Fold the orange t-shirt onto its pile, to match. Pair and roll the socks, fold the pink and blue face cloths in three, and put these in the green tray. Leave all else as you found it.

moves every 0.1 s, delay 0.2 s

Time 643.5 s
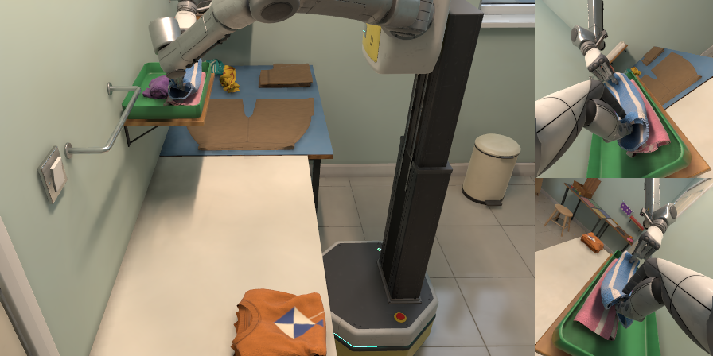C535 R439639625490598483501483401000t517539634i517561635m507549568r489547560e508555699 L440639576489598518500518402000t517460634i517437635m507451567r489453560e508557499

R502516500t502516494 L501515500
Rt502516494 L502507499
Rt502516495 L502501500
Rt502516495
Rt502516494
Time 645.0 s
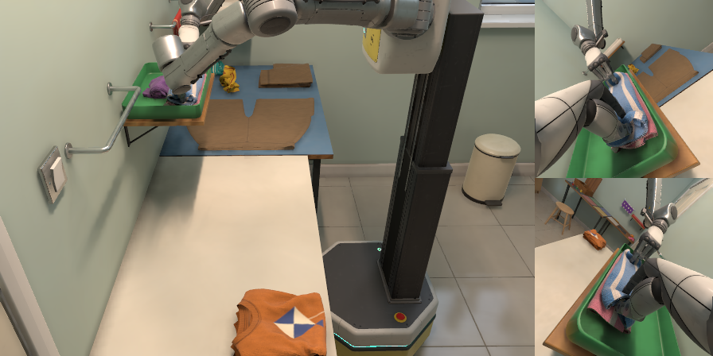C535 R441649625489598483501483401000t517538634i517562635m507546571r489545564e507562700 L441649575490598517501517401001t517461634i517437635m507451571r489455564e507563499

R501499503i499504501m500500502 L501499497i500499500m500500502
R501499503t499495500i499507501m500500502 L501499497t499506500i499495500
R502499503t500498500i499504501m500500502 L502499497t500502500i500497500m500500502r500500501
R502499502t499496500i499507500m500500502 L502499497t499505500i499494499m500500502
R502499502t500499500i499503500m500500502 L501499497t500503500i500496500
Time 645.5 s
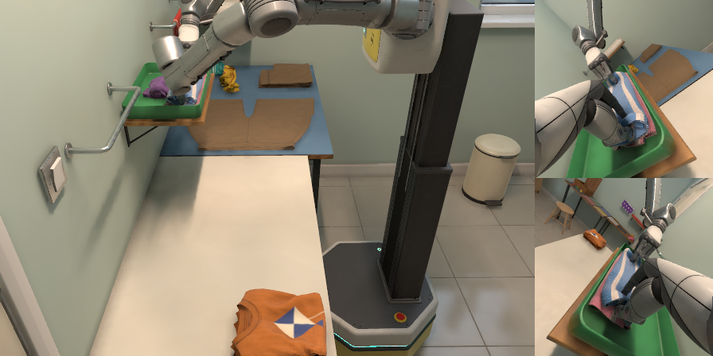C535 R440649627489598483501483401010t516532634i516570636m507547578r489544571e507562700 L441649574490598517501517401009t516467634i516432635m507452578r489457571e507564498

R501499503t500497500i500506499m500501501 L501499497t499507500i500493500m500501501
R501499503t500499500i500503500 L501499497t500504500
R501499503t499496500i500506499 L501499497t499505500i499492500
Rt499493500i500506500 L502499497t499505500i499491499
R502499502i500503500 L502499498t499504500
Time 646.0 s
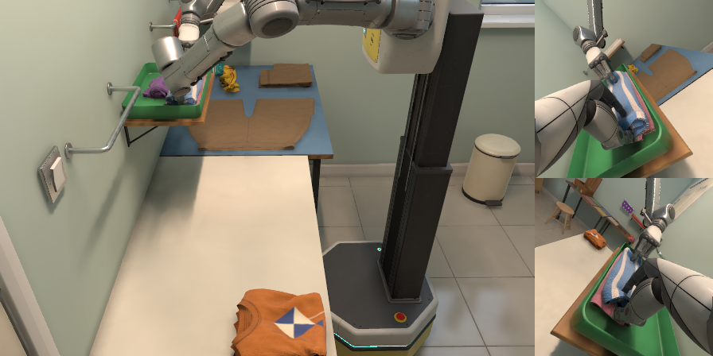C535 R440649628489598483501483401016t515529634i516576635m507547580r489544571e507562701 L441649572490598517501517401018t515473634i517424635m507453580r489456572e508564497

R502499501 Li500498500
Ri500498500 Lt501496500i501502501
Lt501490499i501509500m500500498r500500498
Lt502484497i502514498m500500496r500500497
Lt501485497i501514498r500500497
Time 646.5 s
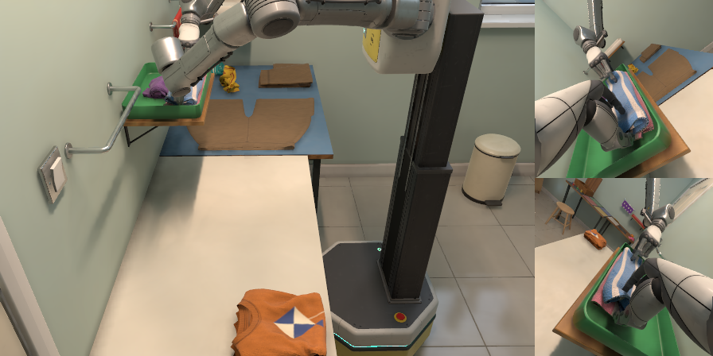C535 R440649629489598483501483401025t514523634i516580635m507547580r489544571e508562702 L441649572490598517501517401023t514475634i516418635m507453580r489456572e508564497

Lt500492499i500507499m500500497r500500497
L502498500t499499500i500501500m500500497r500500497
Lt499502501i500499501m500500497r500500497
L502499499t499503501i500498501m500500497r500499497
Lt499503501i499498501m500499498
